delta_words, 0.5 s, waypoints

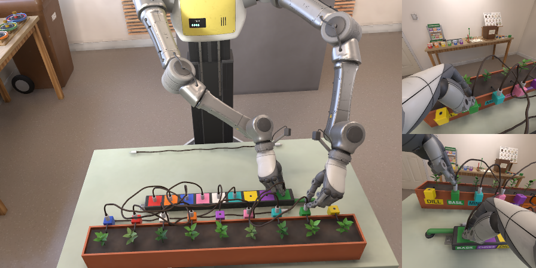R 225 941 784, 43 88 -20, -33 -5 -94, 0, tips 17 39 136, 17 61 137, 7 48 68, -12 47 60. L 277 856 664, -51 86 -4, -1 4 100, 0, tips 17 -41 132, 18 -61 134, 7 -48 71, -11 -45 62. Base. Camera 995, -4 65 76, 100 6 0

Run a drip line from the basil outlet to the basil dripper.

R down 10 tipaway 0t505540481i508460480m500500499r500500500 L up 1t500502502i500498501m500500509r500502509 B500500500
